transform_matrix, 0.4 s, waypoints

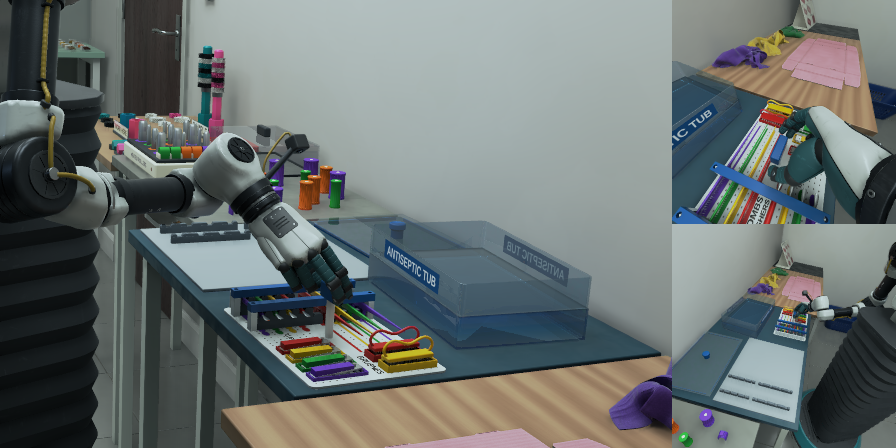R 296 -444 74, 51 -14 -85, -27 -96 0, 54, tips 15 12 125, 24 81 126, 6 81 125, -10 40 66, -22 39 60. Base. Camera -784 -1488 542, 70 67 -24, 70 -71 6
matrix: 0.816 -0.270 0.511 0.296 -0.231 -0.963 -0.140 -0.444 0.530 -0.004 -0.848 0.074; gripper: 0.054; thumb: 0.015 0.012 0.125; index: 0.024 0.081 0.126; middle: 0.006 0.081 0.125; ring: -0.010 0.040 0.066; little: -0.022 0.039 0.060
base: 0.000 0.000 0.000

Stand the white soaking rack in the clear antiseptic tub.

matrix: 0.815 -0.270 0.512 0.296 -0.227 -0.963 -0.146 -0.444 0.533 0.003 -0.846 0.072; gripper: 0.040; thumb: 0.015 0.019 0.125; index: 0.023 0.071 0.126; middle: 0.006 0.072 0.125; little: -0.021 0.039 0.060
